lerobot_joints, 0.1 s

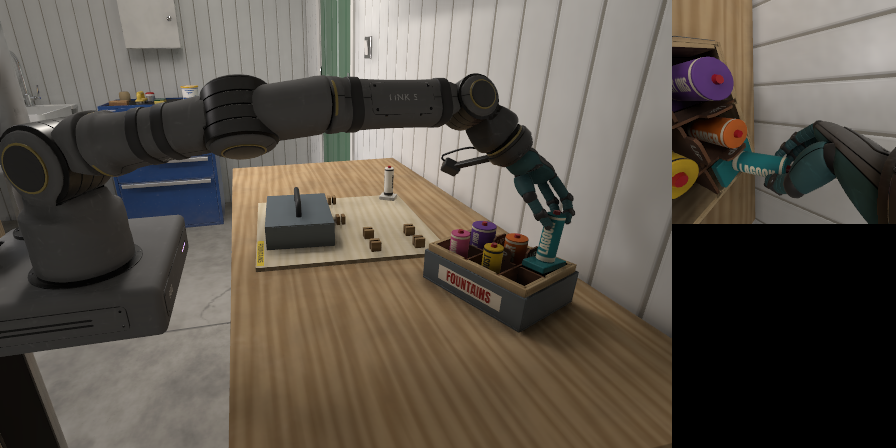R joints 25 75 64 35 -86 47 -18, 742 -136 140, 16 -58 -80, 93 36 -7, 21, tips 13 22 105, 18 56 106, 3 55 105. Torso joints 521. Base. Camera 309 -610 370, 20 90 -39, 98 -22 -1
{"j1.pos": 25.1, "j2.pos": 74.7, "j3.pos": 63.9, "j4.pos": 35.5, "j5.pos": -85.9, "j6.pos": 47.1, "j7.pos": -17.8, "grip.pos": 26, "thumb_x.pos": 12.6, "thumb_y.pos": 21.9, "thumb_z.pos": 104.8, "index_x.pos": 17.6, "index_y.pos": 56.0, "index_z.pos": 105.6, "middle_x.pos": 3.0, "middle_y.pos": 55.2, "middle_z.pos": 105.3, "t1.pos": 521.3, "forward.pos": 0.0, "left.pos": 0.0, "turn_left.pos": 0.0}

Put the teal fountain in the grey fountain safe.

{"j1.pos": 26.5, "j2.pos": 74.5, "j3.pos": 63.2, "j4.pos": 38.2, "j5.pos": -86.6, "j6.pos": 45.3, "j7.pos": -15.6, "grip.pos": 8, "thumb_x.pos": 13.4, "thumb_y.pos": 27.9, "thumb_z.pos": 103.7, "index_x.pos": 18.0, "index_y.pos": 51.4, "index_z.pos": 104.6, "middle_x.pos": 3.1, "middle_y.pos": 54.0, "middle_z.pos": 104.8, "t1.pos": 521.3, "forward.pos": 0.1, "left.pos": -0.1, "turn_left.pos": 0.0}
